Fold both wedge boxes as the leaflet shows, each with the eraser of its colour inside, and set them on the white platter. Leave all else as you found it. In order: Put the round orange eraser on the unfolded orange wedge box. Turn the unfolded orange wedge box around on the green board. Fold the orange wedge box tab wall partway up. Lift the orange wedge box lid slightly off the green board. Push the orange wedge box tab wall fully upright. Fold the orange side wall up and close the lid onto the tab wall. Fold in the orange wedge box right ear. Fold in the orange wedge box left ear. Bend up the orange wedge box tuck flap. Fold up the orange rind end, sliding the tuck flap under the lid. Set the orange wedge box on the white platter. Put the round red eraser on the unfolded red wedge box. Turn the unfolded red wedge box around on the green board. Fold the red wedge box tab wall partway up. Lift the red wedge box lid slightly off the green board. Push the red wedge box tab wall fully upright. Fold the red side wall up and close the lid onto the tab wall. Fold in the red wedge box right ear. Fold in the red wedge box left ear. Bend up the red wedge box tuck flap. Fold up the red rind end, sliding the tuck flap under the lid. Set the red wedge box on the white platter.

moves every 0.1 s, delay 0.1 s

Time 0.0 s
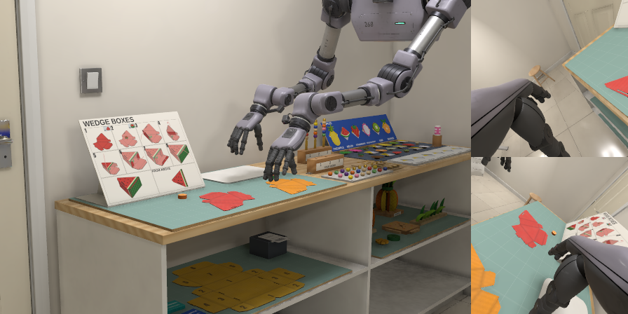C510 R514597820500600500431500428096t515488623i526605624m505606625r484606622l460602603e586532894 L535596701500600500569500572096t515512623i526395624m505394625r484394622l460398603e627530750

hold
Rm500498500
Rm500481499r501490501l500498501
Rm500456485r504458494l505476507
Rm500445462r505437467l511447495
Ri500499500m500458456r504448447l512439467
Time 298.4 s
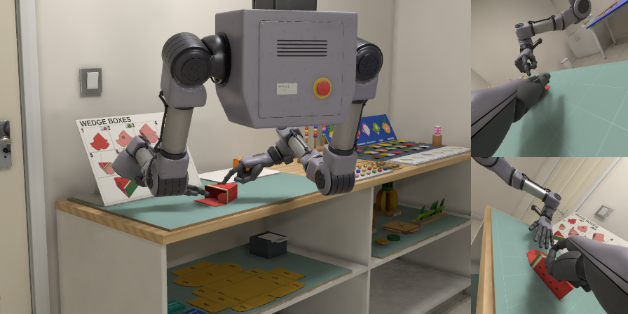C510 R506617747463593498407463495000t532578595i526610621m505541564r489537559l473536554e571594676 L458631726529595511412531465028t556396574i530357597m505350606r480358602l456378585e459588644

R501509501500501500500 L511505508500499499500m500496495
R500508500 L510506508501499497500
R499509499 L510507508503499495500
L510511507503500494500
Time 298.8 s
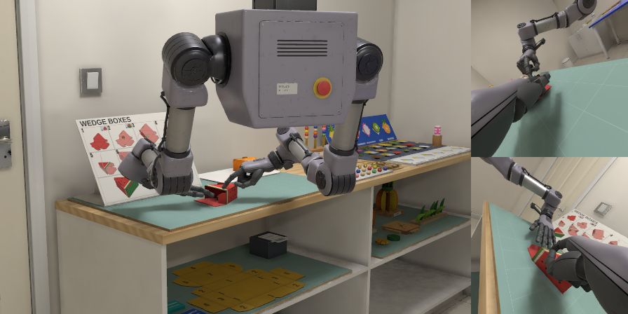C510 R507621748462593499407462497000t532578595i527611621m505541564r489537559l473536554e571594676 L463633729530595512413533464027t556396574i530357597m505350606r480358602l456378585e461587647

R500505499 L509515506502500495500m500501500
Ri499495502 L508514506501500497500m500497496
Ri499494502 L508510506501500498500
Ri499493503 L508506507
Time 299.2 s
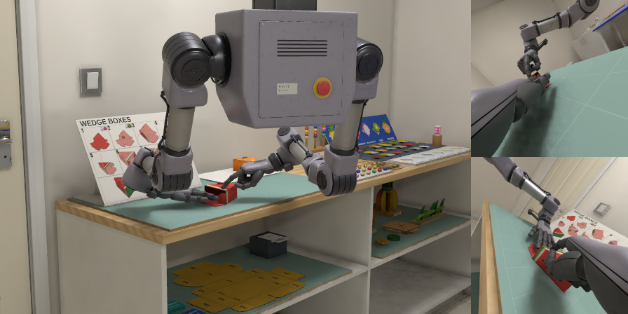C510 R507622748461592499408461497000t532578595i527614620m505541564r489537559l473536554e572594676 L467638733537592515415540465027t556396574i530357597m505351608r480358602l456378585e461585650

L508504506
R497504497502501500500i499493503 L506501504i500500501
R495505494504502501500i499492503
R494505492506502501500i499492503 L499500499
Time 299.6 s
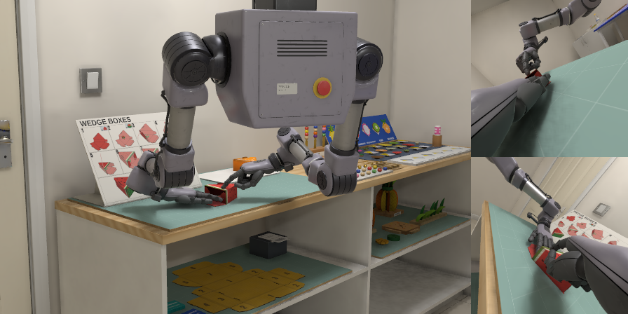C510 R506622748459591501409460497000t532578595i527613620m505541564r489537559l473536554e572594674 L470640735538591516416541465028t556396574i530357598m505350606r480358602l456378586e462584652

R493506492506503501500i499492503 L498501498500500499500
R493508492506503502500i499491503 L498502498i500501501
R494509492506503502500 L498502497500500499500
R495509492506502501500i499490503 Lm500497496l500500499
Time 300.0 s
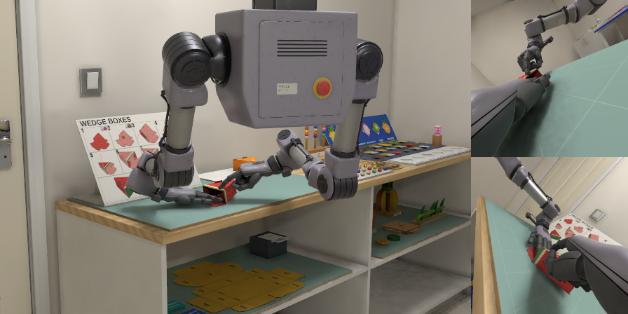C510 R504622746455589509411455498000t532578595i527612620m505541564r489537559l473536554e571596669 L470640735539591516416542465028t556396574i530358598m505349606r480358601l456378586e462584652

R495509493505502500500 L498502497500500499500i500500499m500497495
R497508495503502499500i499489504 L495501496500500500500i500499498m500497495
Ri499489504 L491499494500500502500i500498498m500497495l500500501
L489498493499500503500m500500499l500500501
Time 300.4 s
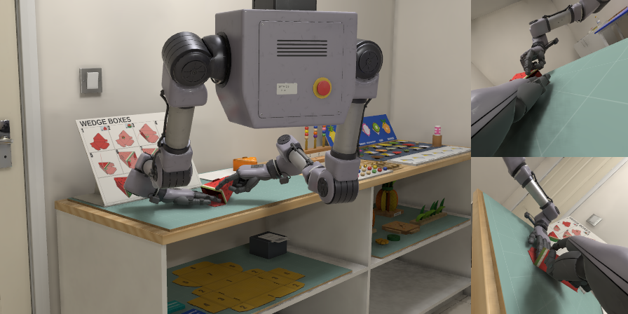C510 R501623744451586516413451498000t532578595i527614620m505541564r489537559l473536554e571597663 L468640734540590516416543465028t556396574i530358598m505349605r480358601l456378585e460584651

Ri499487504 L488497493m500501500
Ri499487505 L489498493499500502500m500501500
Ri499486505 L490500493499500502500m500496494l500500499
L493503494499500502500
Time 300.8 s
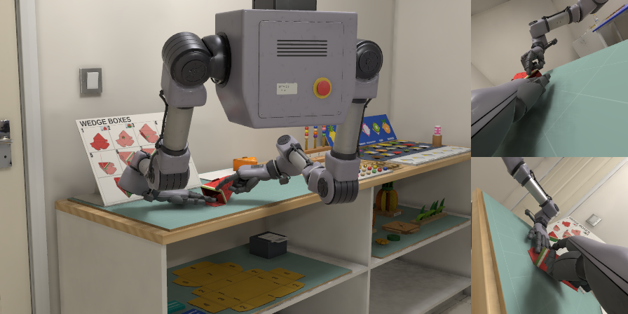C510 R501623744451586517413451498000t532578595i527613620m505541564r489537559l473536554e571597663 L464639731537592515415540465027t556396574i530356597m505352608r480358601l456378586e459585649

Ri498484505 L495505495i500500499m500495493
L497507497499500501500m500496494
R501506498i498483505 L499509498i500501500m500497495
R498509495503501499500i498483505 Li500500501m500498496r500498497l500500501
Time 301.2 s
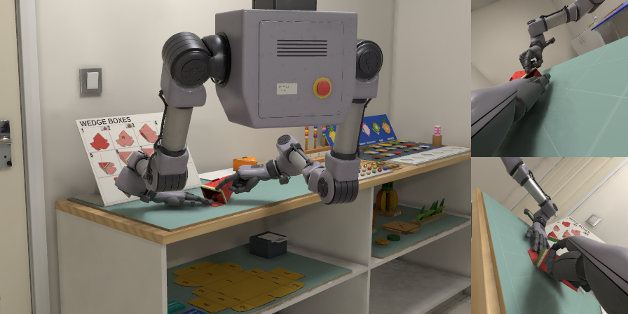C510 R501623744451586517413451498000t532578595i527613620m505541564r489537559l473536554e571597663 L461641730535592515415538465029t556396574i530357597m505347603r480357600l456378585e458585648

R496512492506503501500i498483505 Lm500502501
R495515491507505502500i498483505 Lm500500497
R495516492507505502500i498482506 Li500502503m500503501r500500498
R496517493507504501500i498481506 Li500504504m500501499r500500498
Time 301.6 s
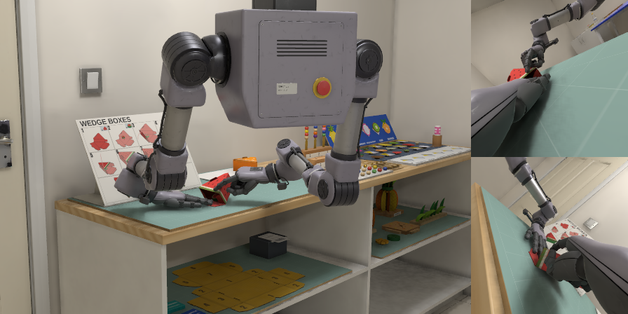C510 R499624742448582524415447498000t532578595i527613620m505541564r489537559l473536554e571598658 L461641730536592515415539465031t556396574i530355596m505345601r480355598l456378586e457585648

R497517494507505501500i498479506 Lm500498496r500504502
R499515495506505501500i498478507 Li500503502m500497494
R500515496505504500500i498477507 Li500502502m500500501r500502500
R502513499503503499500i498476507 Li500503503m500499501r500501498
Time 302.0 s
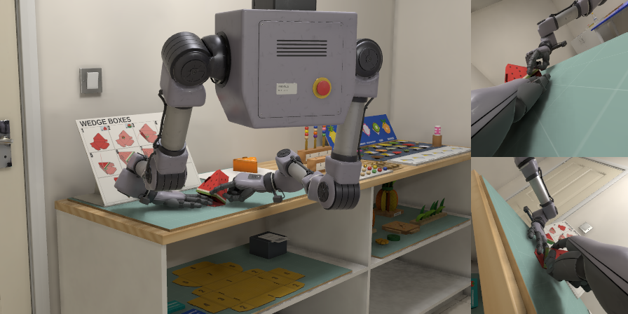C510 R497628740444575535419441497000t532578595i527616619m505541564r489537559l473536554e570598651 L461642730536592515415539465031t556396574i530356595m505344597r480355596l456378586e457585648

Lm500503506r500501499l500500499
Ri497475508 Li500503503r500501500
R505508501i497474508
R505507501i497473508 Li500503504m500501502r500500502
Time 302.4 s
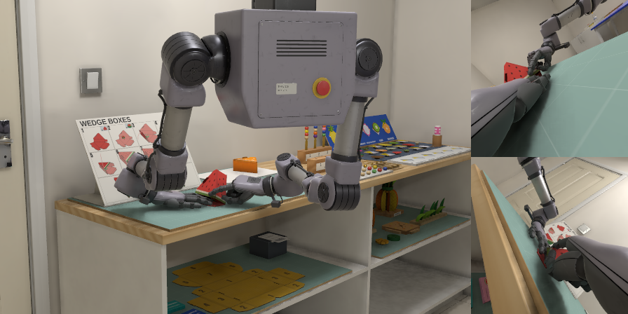C510 R496629740443573538420440497000t532578595i527616619m505541564r489537559l473536554e570598649 L461642729535592515415538465031t556396574i531355594m505345599r480355594l456378585e458585648

R506504503497499495500i497472508 Li499505506l500500501
R508501504495497493500i497471508 Lm500503504r500501502l500501501
R509497506494496492500i497470508 Li499504505r500501502l500500501
R508494505493496492500i497469507 Li499504505r500501503
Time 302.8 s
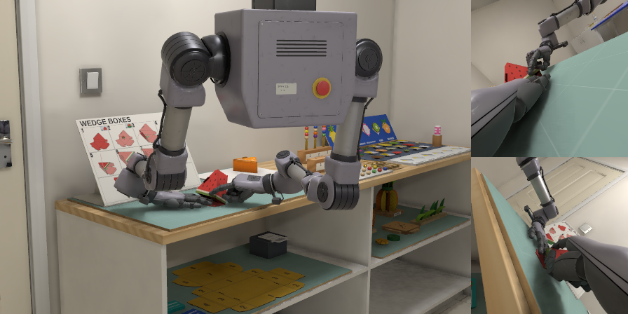C510 R496628740445576534419442497000t532578595i527615619m505541564r489537559l473536554e570598651 L461642729535592515415538464031t556396574i531355595m505344599r480355595l456378585e457585648

R504484501493497493500 Li499504505m500503504r500501503
R500476498494498494500i497472505 Li499505506
R503480502494498494500i498476503 L501498498i499505506r500502503
R508487509493497494500i499491501 L501493498500500501500i499505506m500502502
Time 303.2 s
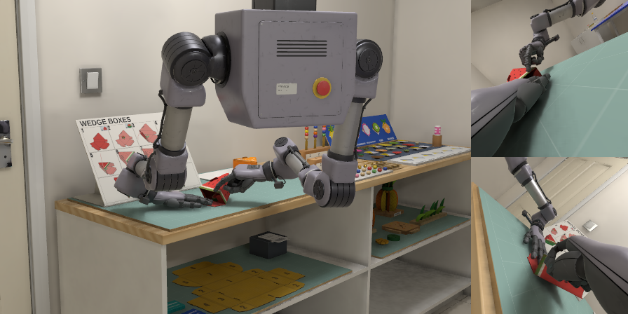C510 R497619740450583524414449498000t532578595i524589626m505541564r489537559l473536554e566597657 L461641729536592515415539465030t556396574i530356596m505345601r480355597l456377585e457585648

R514487519491495494500i500500501 L501490499499500501500m500502502r500501501
R517485524489494493500i501509499 L500488500498500501500m500501500r500500499
R518484527489494492500i502518497 L501486500495500504500i500499499m500499499
R516487524490495493500i502519496 L502486500493500507500i500497496
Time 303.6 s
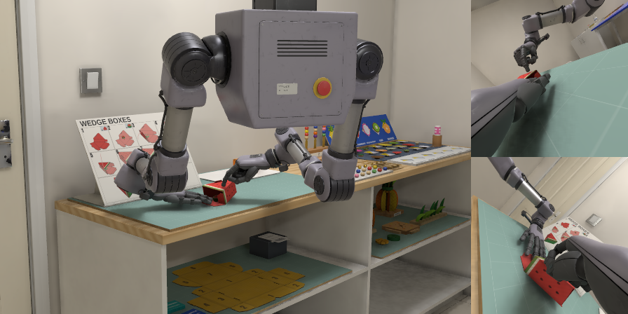C510 R503615746456589511410456498000t532578595i524588627m505541564r489537559l473536554e569595669 L461638729535593514415538464027t556396574i530361601m505348604r480356599l456377585e458586647

R511498516493497495500i501514496 L503485499490501510500i500497496r500499499
R506509507i501508497 L503483499488501511500
R501517501499499499500 L502483500489500510500
R500518500 L503487501491500508500i500499499
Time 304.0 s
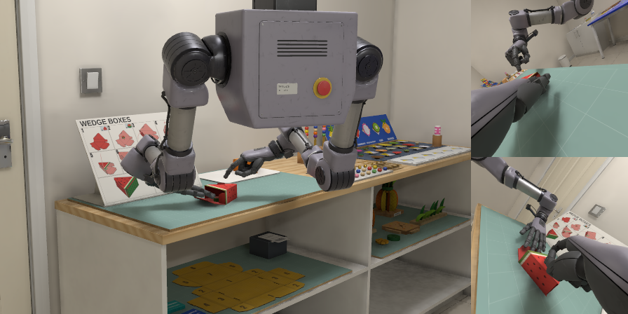C510 R507614753462593500407462497000t532578595i526608622m505541564r489537559l473536554e571592682 L462631728523597501411522461029t556396574i530358598m505347602r480355597l456377585e464585650

R500516500500500500500 L505495504494501505500
R500513500 L508501506
R500512500 L510504507499500501500
R500510500 L510504507
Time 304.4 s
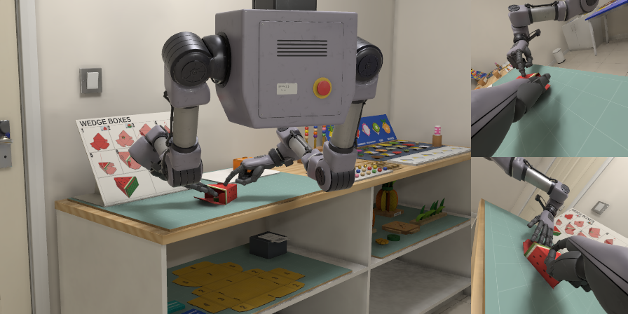C510 R508620753463593499407463497000t532578595i526610621m505541564r489537559l473536554e571592681 L463628729516598492409511460029t556396574i530357597m505347602r480355597l456377585e468583655

R500507500 L509503508
L508503507l500502502
L505502505
L501500501l500501501
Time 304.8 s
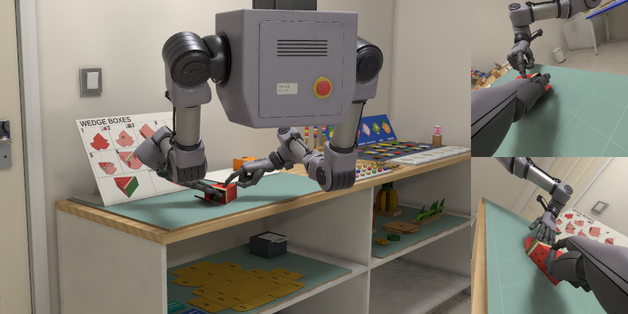C510 R507622754461592499408461497000t532578595i527613620m505541564r489537559l473536554e572592681 L467630732515598491409510459029t556396574i530357597m505347602r480355597l456378586e470581658

Ri500496502 L496496496l500499498
L491492492l500499498
Ri499495503 L487491490502500499500l500499498
Ri499493503 L483491489504500499500l500499499
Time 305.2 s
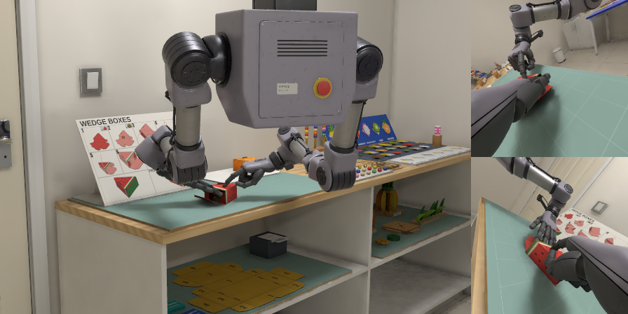C510 R508622754461592499408461497000t532578595i527614620m505541564r489537559l473536554e572592681 L466628731515598492409510459029t556396574i530357597m505347602r480355597l456379586e470582657

R499499498 L480493487507500498500
R499494499i499492503 L477496486510500497500
R496491499 L477504485511501493500
R492489501i499495502 L480512487510500490500
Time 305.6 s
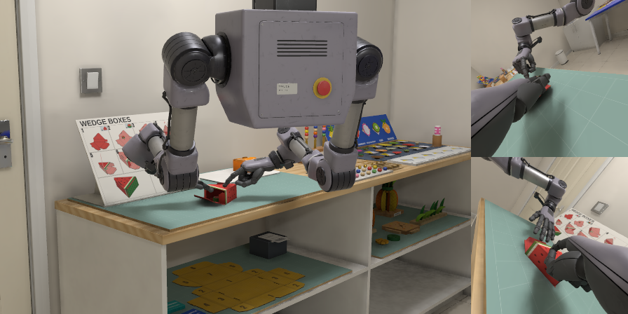C510 R507621753462592499408462497000t532578595i526610622m505541564r489537559l473536554e572592681 L458625727518598502410517461029t556396574i530357597m505347602r480355597l456378585e464586649

R486489504500500498500i500500499 L484521489508500488500
R484492504i500503498 L490527492506500489500
R489496503i500504498 L496527496503500493500
L501523499
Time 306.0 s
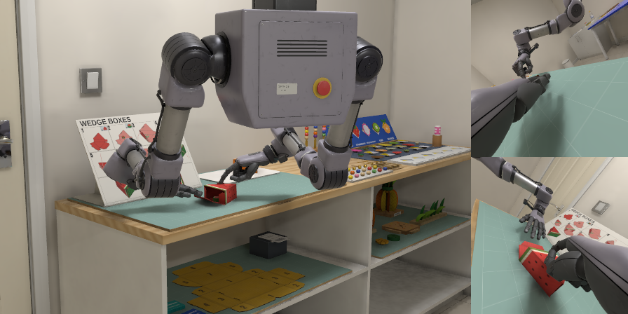C510 R502617754464593499407464497000t532578595i526608622m505541564r489537559l473536554e565590683 L452634722533593514414536464029t556396574i530357597m505347602r480355597l456378585e452588641

R501500500i500502500 L502513501
L501505501
hold
hold
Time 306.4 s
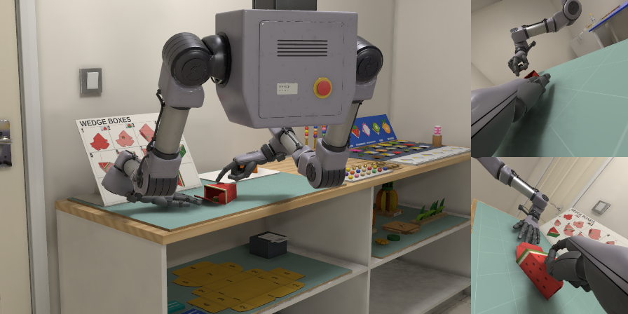C510 R502616755464593499407464497000t532578595i526610621m505541564r489537559l473536554e565590683 L453639722535593514414537465029t556396574i530357597m505347602r480355597l456378585e452587642

hold
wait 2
R501500501 L500500501
hold
hold
